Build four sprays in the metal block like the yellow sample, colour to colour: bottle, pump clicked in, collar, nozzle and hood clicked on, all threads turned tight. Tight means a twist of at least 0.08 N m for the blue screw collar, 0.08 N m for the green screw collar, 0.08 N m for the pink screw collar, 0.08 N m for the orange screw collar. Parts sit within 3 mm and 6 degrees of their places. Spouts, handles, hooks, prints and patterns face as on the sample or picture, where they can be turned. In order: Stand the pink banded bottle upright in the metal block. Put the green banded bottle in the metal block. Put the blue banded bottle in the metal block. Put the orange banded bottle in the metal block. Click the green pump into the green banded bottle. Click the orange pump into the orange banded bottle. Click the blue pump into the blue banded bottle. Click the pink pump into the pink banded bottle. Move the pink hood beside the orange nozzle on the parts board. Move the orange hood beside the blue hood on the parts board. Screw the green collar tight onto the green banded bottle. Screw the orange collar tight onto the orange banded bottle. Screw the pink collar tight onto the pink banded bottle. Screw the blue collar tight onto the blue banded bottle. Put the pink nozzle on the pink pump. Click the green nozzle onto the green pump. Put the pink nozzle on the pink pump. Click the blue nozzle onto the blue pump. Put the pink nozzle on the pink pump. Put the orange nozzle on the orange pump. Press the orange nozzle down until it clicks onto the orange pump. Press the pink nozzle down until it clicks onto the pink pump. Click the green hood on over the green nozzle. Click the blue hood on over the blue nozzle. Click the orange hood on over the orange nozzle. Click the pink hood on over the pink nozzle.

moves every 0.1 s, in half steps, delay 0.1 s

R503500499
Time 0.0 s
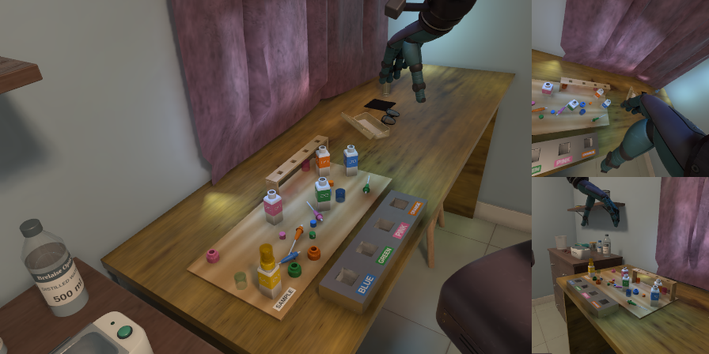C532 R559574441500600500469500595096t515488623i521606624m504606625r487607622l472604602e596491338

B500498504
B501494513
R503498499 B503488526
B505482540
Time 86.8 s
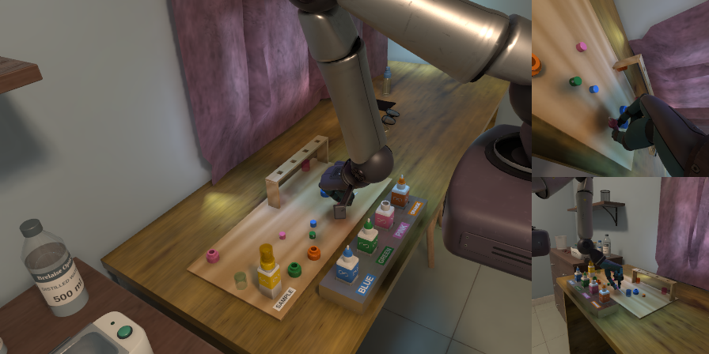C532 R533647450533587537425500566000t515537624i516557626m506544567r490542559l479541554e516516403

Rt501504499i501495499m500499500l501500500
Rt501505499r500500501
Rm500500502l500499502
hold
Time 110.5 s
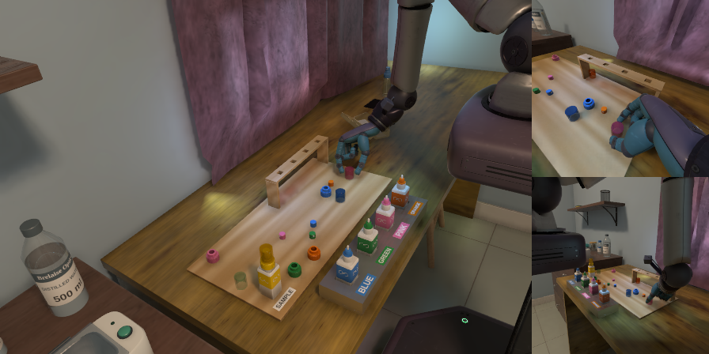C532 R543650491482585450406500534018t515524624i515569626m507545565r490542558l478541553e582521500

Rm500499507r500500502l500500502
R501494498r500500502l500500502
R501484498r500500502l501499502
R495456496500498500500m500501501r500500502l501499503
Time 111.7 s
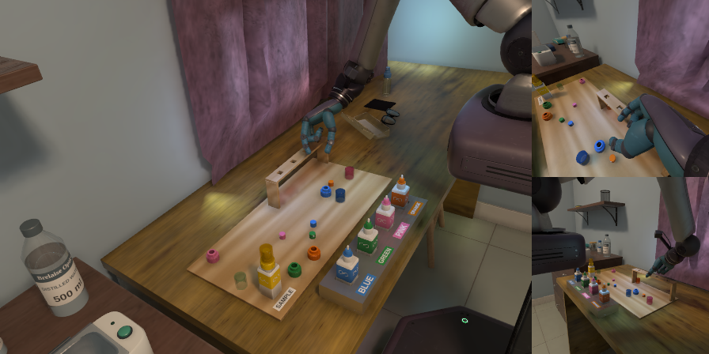C532 R518629485497577436400500505020t515523625i515571626m507544574r490540566l479539559e567512487

R342502459475448497500
R372514464480456496500e423632482
R413532476488470497500
R453550488494484500500
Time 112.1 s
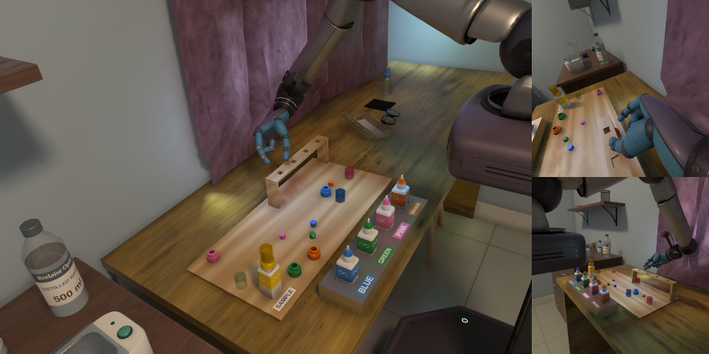C532 R491630478521567428404501473020t515523625i515571626m507544574r490540566l479539559e549532483

R480558496
R500558494
R516548487500502500500
R523532485
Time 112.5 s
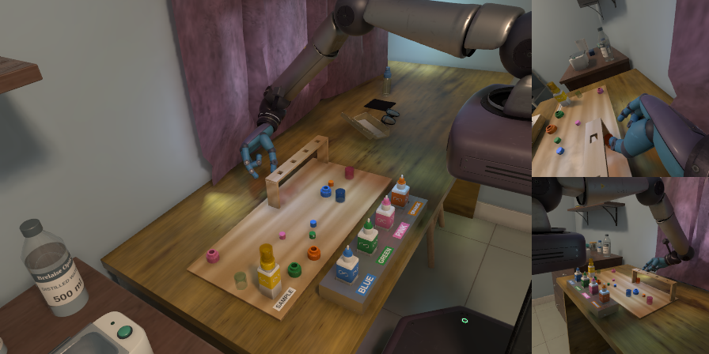C532 R485639476526564428406500466020t515523625i515571626m507544574r490540566l479539559e545547483

R519518490
R510506496
hold
hold
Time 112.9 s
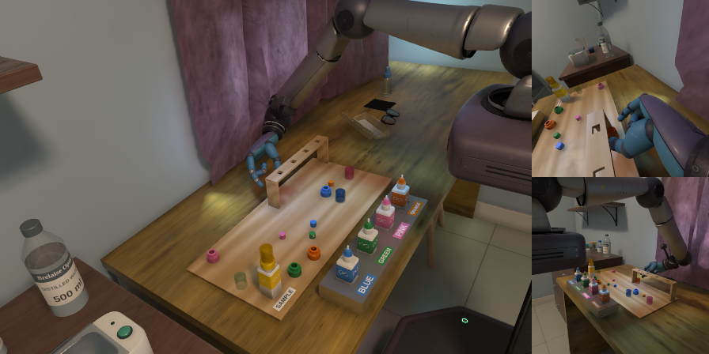C532 R488643474526564428406500466020t515523625i515571626m507544574r490540566l479539559e545548483

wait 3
R502498501
hold
hold
R503500499
R503504497
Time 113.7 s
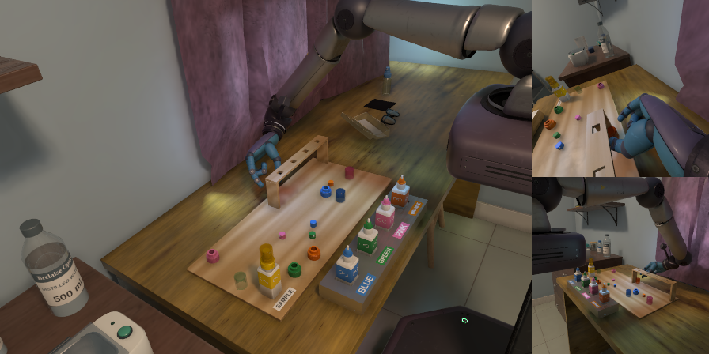C532 R488643474526564428406500467020t515523625i515571626m507544574r490540566l479539559e545548483

R506512491499498502500
R507522483
R508528480
R509530478500500500500
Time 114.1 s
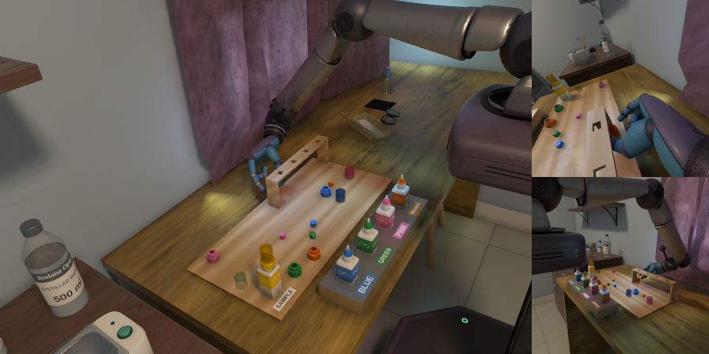C532 R489646472526564428406500466020t515523625i515571626m507544574r490540566l479539559e545549483

R509524482
R507514488t500505500i500493500
R505506493
R503500497500502500500t500505500i500493500
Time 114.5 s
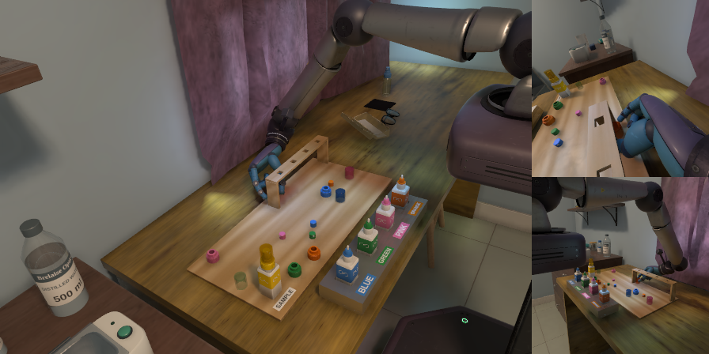C532 R490650470526564428406500466016t515525625i515568626m507544574r490540566l479539559e544551482

Rt500505500i500492500
Rt500505500i500497499
Rt500503499i501494498
Rt500506498i501492497m500500498r500500497l500501498
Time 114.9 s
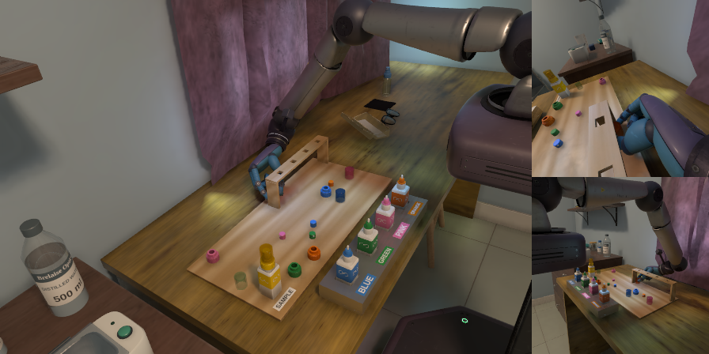C532 R490650469526564428406500467011t515528625i515564626m507544574r490540566l479539559e544551482

Rm500500497l501500497
Rt500508498i501492498r500500497
Rt501508498i501492498m500500497r500500497l501500498
Rm500500497r500500497l500500498
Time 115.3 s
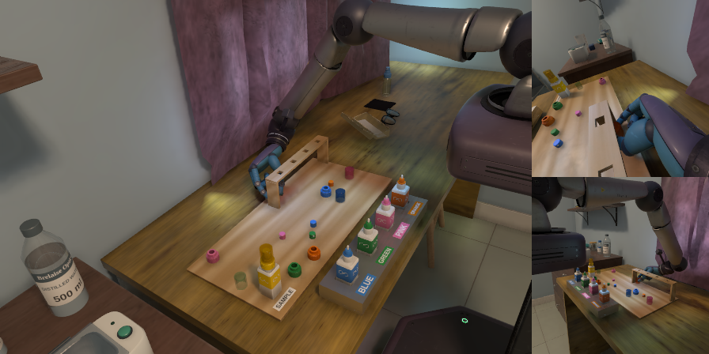C532 R490650469526564428406500467010t515528624i515563626m507544571r490540563l479539556e544551482

R497494503t501508498m500500497l500500498
R487484512i501491498m500500497r500501497l500501498
R476472518m500500497
R467462524
